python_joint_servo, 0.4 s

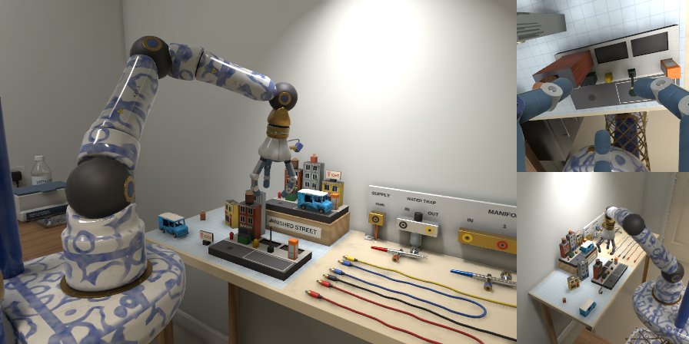R joints -38 38 -73 102 46 76 84, 493 -59 989, 2 16 -99, -66 -74 -14, 67, tips 0 -42 147, 36 21 147, -36 21 147. Torso joints 501. Base. Camera -205 -575 1206, 77 61 -19, 62 -78 1
arm.servo_j([-0.672, 0.664, -1.271, 1.777, 0.809, 1.329, 1.458])
arm.gripper.move(0.067)
arm.move_thumb(0.000, -0.042, 0.147)
arm.move_index(0.036, 0.021, 0.147)
arm.move_middle(-0.036, 0.021, 0.147)
torso.move(0.501)
base.move(0.000, 0.000, 0.000)

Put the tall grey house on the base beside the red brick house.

arm.servo_j([-0.506, 0.712, -1.098, 1.568, 1.051, 1.513, 1.527])
arm.gripper.move(0.068)
arm.move_middle(-0.037, 0.021, 0.147)
